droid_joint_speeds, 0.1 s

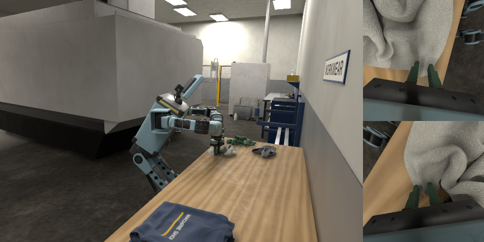R joints 123 27 -104 105 88 -77 -56, 477 -95 815, 1 0 -100, 72 69 0, 22. L joints 118 30 -99 107 84 -82 -34, 468 100 816, 1 0 -100, -92 38 -1, 23. Torso joints 358. Base. Camera 549 -1887 1449, -20 96 -20, 98 21 2

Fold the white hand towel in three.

[-0.01, 0.00, 0.01, -0.03, 0.03, 0.00, -0.08, 0.80, 0.00, 0.00, 0.00, 0.00, 0.00, 0.00, 0.00, 0.80, 0.000, 0.000, 0.000, 0.00]
